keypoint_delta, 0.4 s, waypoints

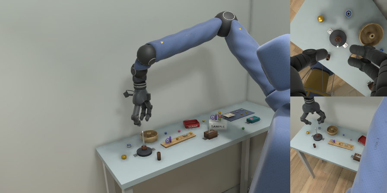R -56 487 1107, -4 100 1, 37 0 93, 44, tips 0 -35 161, 15 32 160, -15 32 160. Camera 1505, -3 30 95, 100 8 0

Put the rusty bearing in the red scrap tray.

R495590496509500502504500494t500502498i500499500m500499500
